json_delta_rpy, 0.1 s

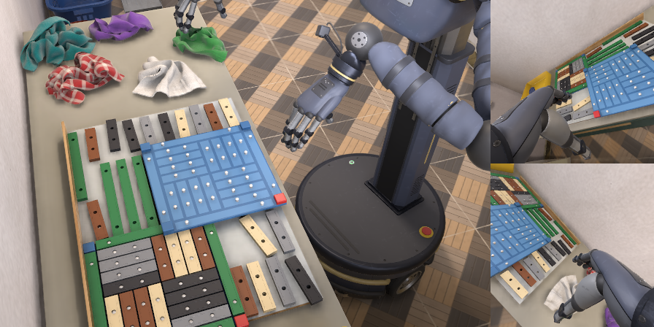R 452 -320 1008, 0 0 -100, 100 0 0, 96, tips 15 -12 123, 21 106 124, 4 106 125, -13 107 122, -28 104 102. L 457 133 985, 0 0 -100, -100 0 0, 96, tips 15 12 123, 21 -106 124, 4 -106 125, -13 -107 122, -28 -104 102. Base. Camera 1042 776 1810, -37 -57 -74, -84 55 0

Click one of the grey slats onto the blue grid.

{"base": {"forward": 26.9, "left": 0.0, "turn_left": 0.2}}
